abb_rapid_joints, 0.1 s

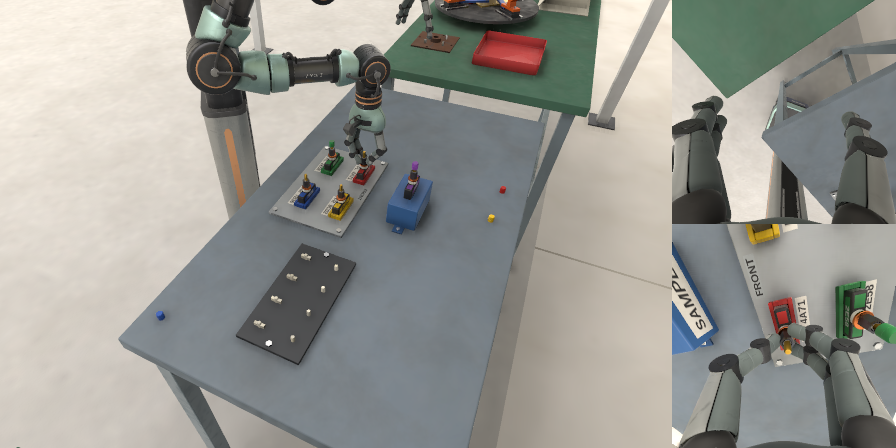R joints -38 6 125 5 -87 -129, 212 -257 885, 0 -1 -100, -68 73 -1, 6, tips 0 -12 145, 12 12 146, -12 11 146. L joints 19 4 93 4 -111 108, 509 258 994, 0 0 -100, 31 -95 0, 126, tips 0 75 145, 12 -74 147, -12 -74 147. Torso joints 885. Base. Camera -38 -1091 1512, 15 70 -70, 98 -21 0
T_ROB_R: MoveAbsJ [-38.0,6.4,125.5,4.8,-87.1,-129.2], vmax, fine, tool0;
T_ROB_R: g_MoveTo 6.0;
T_ROB_R: Set_thumb [0.0,-11.6,145.0];
T_ROB_R: Set_index [11.5,12.1,146.1];
T_ROB_R: Set_middle [-11.5,10.8,146.3];
T_ROB_L: MoveAbsJ [19.0,3.5,92.5,3.6,-111.3,108.5], vmax, fine, tool0;
T_ROB_L: g_MoveTo 126.1;
T_ROB_L: Set_thumb [0.0,75.1,145.5];
T_ROB_L: Set_index [11.5,-74.1,146.5];
T_ROB_L: Set_middle [-11.5,-74.1,146.5];
Set_torso [884.7];
Set_base [0.0,0.0,0.0];

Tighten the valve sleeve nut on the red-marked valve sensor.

T_ROB_R: MoveAbsJ [-38.1,6.6,125.4,4.8,-87.0,-129.0], vmax, fine, tool0;
T_ROB_R: g_MoveTo 0.0;
T_ROB_R: Set_thumb [0.0,-1.8,140.9];
T_ROB_R: Set_index [11.5,3.9,143.5];
T_ROB_R: Set_middle [-11.5,3.8,143.8];
